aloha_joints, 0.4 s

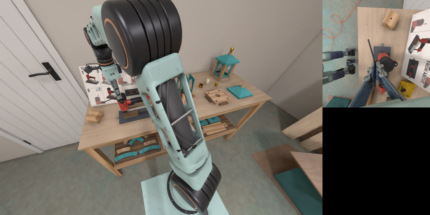R joints -29 24 -9 82 4 74 92, 512 203 230, 0 1 -100, 95 30 0, 3. Torso joints 282. Base. Camera -4 111 619, 66 -20 -72, -30 -96 0
[-0.507, 0.419, -0.154, 1.431, 0.070, 1.295, 1.610, 0.02, 0.282, 0.000, 0.000, 0.000]

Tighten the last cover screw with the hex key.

[-0.383, 0.407, 0.013, 1.443, -0.001, 1.292, 0.715, 0.00, 0.282, 0.000, 0.000, 0.000]
